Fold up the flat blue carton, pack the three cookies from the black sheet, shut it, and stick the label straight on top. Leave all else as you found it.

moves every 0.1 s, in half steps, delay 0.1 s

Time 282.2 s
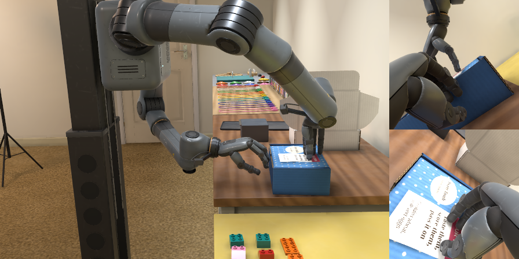C514 R581592531500600499527500596028t517524623i526569625m506569624r485570621e520500461 L545602535569572490429570510016t517470624i525437625m506437624r486437621e456570621

Ri500499500
R498522498m500503502
R488520500
R478518500i500501500
R467516502t500499500
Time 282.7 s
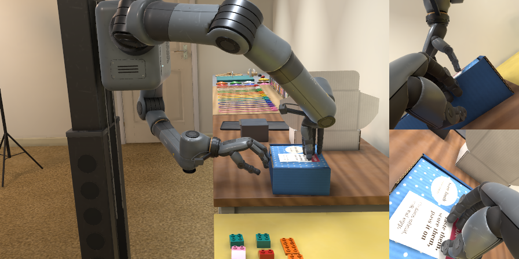C514 R580592532501600499527500596028t515525624i525569625m506570625r485570621e520499460 L546602535569572490429569510016t517470624i525437625m506437624r486437621e456570621

R463516503t502498500m500502501
R461516502t504498500
R461516502m500502500
R463514503t505498500
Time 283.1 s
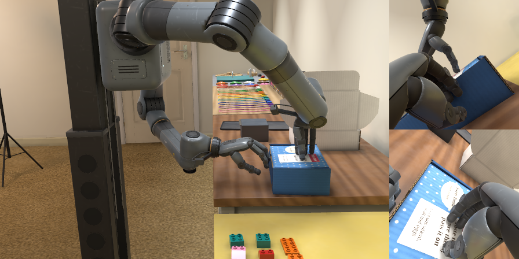C514 R574593532501600500527500596029t514525623i526570625m506570625r485570621e518498458 L546602535569572490429569510016t517470624i525437625m506437624r486437621e456570621

R463514503t504498500m500501500
R463514503t504498501
R463514503t504498501
R465514503
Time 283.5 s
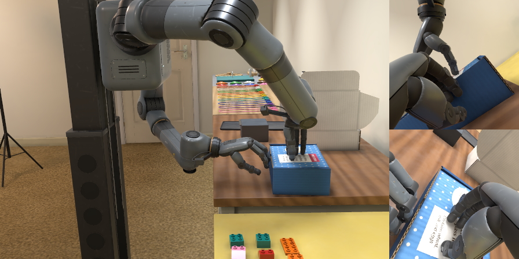C514 R567593533501600500527500596029t516524623i526570625m506571625r485570621e516496455 L546602535569572490429569510016t517470624i525437625m506437624r486437621e456570621

R467514502m500500501
R477514502t504498501
Rm500500501
Rt504499501
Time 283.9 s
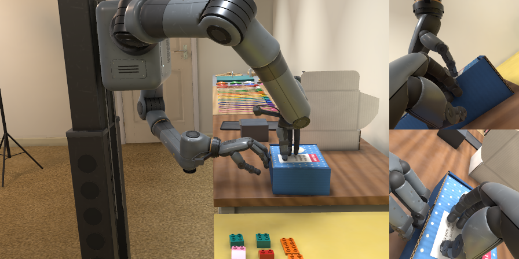C514 R563593534501600500527500596030t518523624i526570625m506570625r485570621e516494455 L546602535569572490429569510016t517470624i525437625m506437624r486437621e456570621

R492514498
hold
R492514498t502500500
R492512498t502498500i500502500m500502500r500502500 L500498500t500502500i500498499m500498500r500498500
R494500499t501497500m500503500 L493492505500500502500m500497500r500497500
R495482497 L484486509501500504500i500498500m500498500r500498500
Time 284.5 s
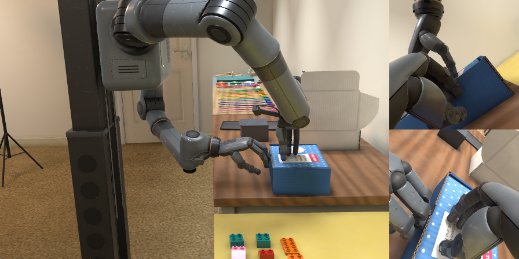C514 R562593534500600500527500596032t519523624i526571625m506571625r485571621e515494455 L545601535568572490428569510019t517471624i525436624m506436624r486435621e455570621

R497466495502502500500t499495500i500503500m500505500r500503500 L481480515501502504500t500504500i500496500m500496500r500496500e467492512
R496460489500504500500t498498500i500502500m500502500r500502500 L482476521501502506500t500502500i500497500m500498500r500498500e466490516
R497462475500508500500t498496500i500505500m500504500r500505500 L490474529501504506500t500505500i500495500m500495500r500495500e473490523
R497464463502510498500t498499500i500502500m500501500r500502500 L499474535503506507500t500502500i500498500m500498500r500498500
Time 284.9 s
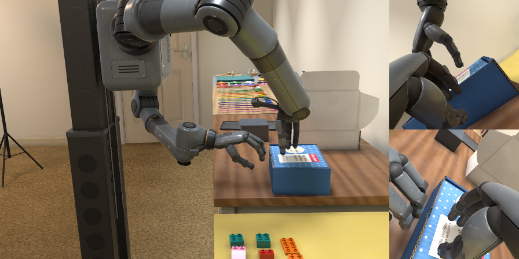C514 R562585531500600500530500595039t518519624i526574625m506575625r485574621e512488452 L542596539565575490426566512026t517474624i525432624m506432624r486432621e448568625

R496468448504514499500t499495500i500505500m500505500r500505500 L506474542502506509500t500506500i500495500m500495500r500495500
R495470442502516498500t500499500i500501500m500501500r500501500 L509470545502506509500t500502500i500499500m500499500r500498500
R494470440502516500500t500494500i501506500m500505500r499506500 L509470545502508509500t500506500i501494500m500494500r499494500
R496468440502516500500t500499500i500501500m500501500r500501500 L509470545502508509500t500502500i500498500m500498500r500498500
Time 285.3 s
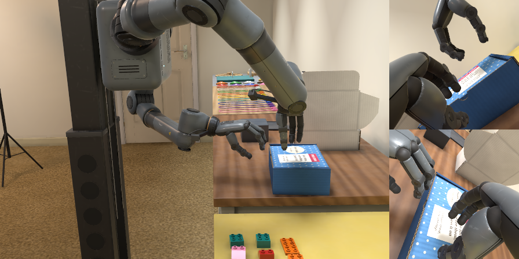C514 R561579521501600502539498592045t517516624i526577625m506578625r485577621e504485446 L543591547560579488423561516033t517478624i526429625m506429624r485428621e444567630

R495470442502516498500t500494500i501506500m500506500r499506500 L511470545502508509500t500507500i501493500m500493500r499494500
R496470440502516498500t500499500i500501500m500501500r500501500 L511470545504506509500t500502500i500499500m500499500r500499500
R496470440504516499500t500494500i501506500m500506500r499506500 L511470545504508509500t500506500i501494500m500494500r499494500
R495470442504516499500t500499500i500501500m500501500r500502500 L509470545502508509500t500501500i500499500m500499500r500498500
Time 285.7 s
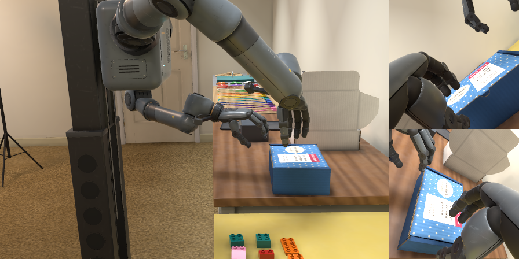C514 R560572508503600504550495587053t517512624i527582625m506582625r484582621e491481439 L545585557554583486420555522043t517483624i526424625m506424625r485423621e442564636

R495474446502514500500t500493500i501506500m500507500r499507500 L509470545502508509500t500507500i501493500m500493500r499493500
R497478455502512500500 L511470547502506509500t500502500i500499500m500499500r500499500e524484552
R499486475500508500500 L511472547502506511500t500507500i501494500m500494500r499494500e528482555
R500496492i500502500r500501500 L511472545502508511500t500501500i500499500m500499500r500499500
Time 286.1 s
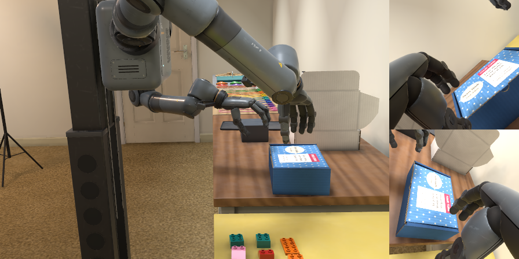C514 R559567497504600506558493581066t517506624i527587625m506588625r484588621e480479436 L547578567547587484418550528052t517488624i527419625m506419625r484419621e445561646

L510472543502508509500t500506500i501493500m500493500r499494500
L509476538503506507500t500505500r500495500
L505484524503504505500t500505500m500495500
hold
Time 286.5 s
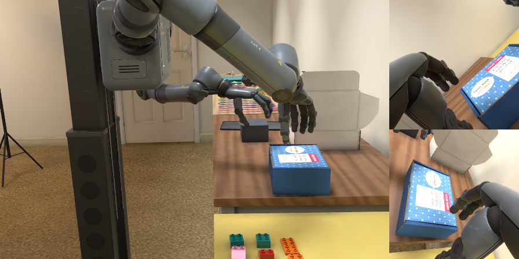C514 R559567497504600505559493581068t517504624i527589625m506589625r484589621e479479436 L549573575541590483417544534064t517493624i527412625m506412625r484413621e450556657

Lr500499500
hold
hold
R500500500 L500500502
hold
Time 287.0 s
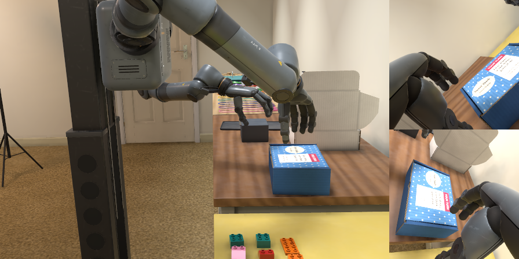C514 R559567497504600505559493581068t517504624i527589625m506589625r484589621e479479436 L549572575541590484417544534067t517495624i527412625m506411625r484411621e451555659

hold
hold
hold
hold
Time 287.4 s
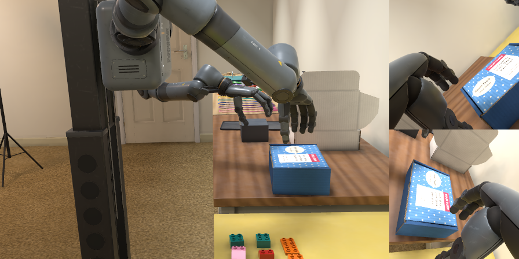C514 R559567497504600505559493581068t517504624i527589625m506589625r484589621e479479436 L549572576541590484417544534067t517495624i527412625m506411625r484411621e451555659

hold
hold
hold
hold
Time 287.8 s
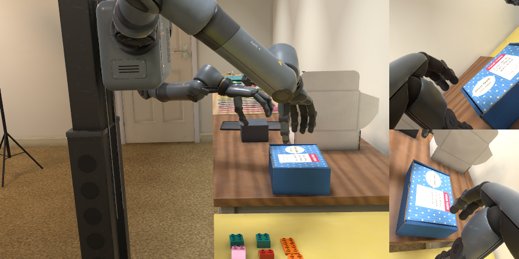C514 R559567497504600505559493581068t517504624i527589625m506589625r484589621e479479436 L549572576541590484417544534067t517495624i527412625m506411625r484411621e451555659

done
